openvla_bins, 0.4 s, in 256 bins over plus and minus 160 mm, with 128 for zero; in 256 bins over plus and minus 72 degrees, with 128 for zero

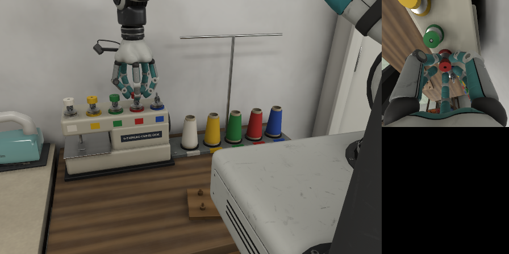R -154 -99 870, -2 90 44, 86 -21 47, 36, tips 0 -26 147, 25 -8 146, 15 21 147, -15 22 147, -25 -8 146. Base. Camera 524, 2 -90 -44

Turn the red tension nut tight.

128 128 128 130 56 93 58 128 128 128 128 128 128 128 128 128 128 128 128 128 128 128 128 128 128
